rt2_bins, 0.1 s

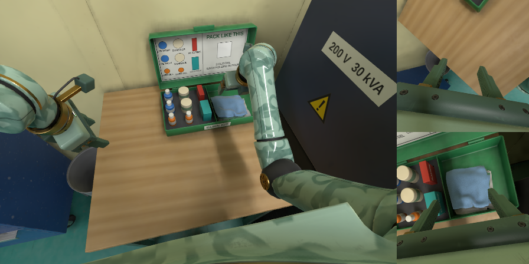R 583 -239 155, 48 0 -88, -1 -100 -1, 93. L 417 187 243, 35 -11 -93, -85 -46 -26, 60. Base. Head -11 56. Camera 124 -14 617, 55 -11 -83, -20 -98 0

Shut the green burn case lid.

0 135 131 137 128 120 127 26 128 128 128 128 128 128 117 128 128 128 128 128
